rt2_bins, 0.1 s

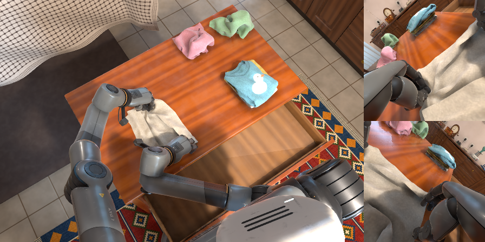R 404 -50 787, 0 -1 -100, 19 -98 1, 47, tips 16 15 124, 26 78 125, 6 79 125, -15 79 121. L 617 -26 776, 0 0 -100, -4 100 0, 0, tips 16 -52 118, 24 -56 124, 6 -53 122, -13 -51 121. Base. Camera 143 73 1834, 32 -17 -93, -50 -87 -1

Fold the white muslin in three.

0 130 128 127 128 128 128 129 128 128 128 128 128 128 128 128 128 128 128 128 128 128 128 128 128 128 255 128 128 128 128 128 128 128 128 128 128 128 128 128 128 128
